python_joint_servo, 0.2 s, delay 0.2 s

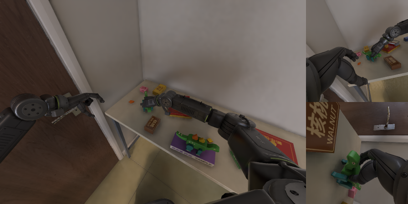R joints 54 36 -66 84 64 -34 -61, 640 -96 65, 68 -3 -73, 5 100 0, 34, tips 13 16 104, 20 63 105, 6 63 105, -9 34 48, -18 34 43. L joints 40 54 -31 115 80 -56 15, 514 152 222, 3 -47 -88, -83 48 -28, 63, tips 13 -2 104, 20 -77 106, 6 -77 105, -8 -34 56, -18 -32 50. Torso joints 762. Base. Camera 134 -17 586, 70 -15 -70, -21 -98 0
right.servo_j([0.945, 0.620, -1.153, 1.471, 1.124, -0.592, -1.065])
right.gripper.move(0.034)
right.move_thumb(0.013, 0.016, 0.104)
right.move_index(0.020, 0.063, 0.105)
right.move_middle(0.006, 0.063, 0.105)
right.move_ring(-0.009, 0.034, 0.048)
right.move_little(-0.018, 0.034, 0.043)
left.servo_j([0.700, 0.950, -0.548, 2.003, 1.398, -0.976, 0.269])
left.gripper.move(0.063)
left.move_thumb(0.013, -0.002, 0.104)
left.move_index(0.020, -0.077, 0.106)
left.move_middle(0.006, -0.077, 0.105)
left.move_ring(-0.008, -0.034, 0.056)
left.move_little(-0.018, -0.032, 0.050)
torso.move(0.762)
base.move(0.000, 0.000, 0.000)

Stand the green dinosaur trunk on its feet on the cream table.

right.servo_j([0.945, 0.620, -1.154, 1.469, 1.125, -0.591, -1.067])
right.gripper.move(0.041)
right.move_thumb(0.013, 0.012, 0.105)
right.move_index(0.020, 0.066, 0.105)
right.move_middle(0.006, 0.066, 0.105)
right.move_ring(-0.009, 0.035, 0.047)
left.servo_j([0.697, 0.951, -0.548, 2.005, 1.397, -0.974, 0.270])
left.move_thumb(0.013, -0.001, 0.105)
left.move_middle(0.006, -0.078, 0.105)
left.move_little(-0.018, -0.032, 0.051)
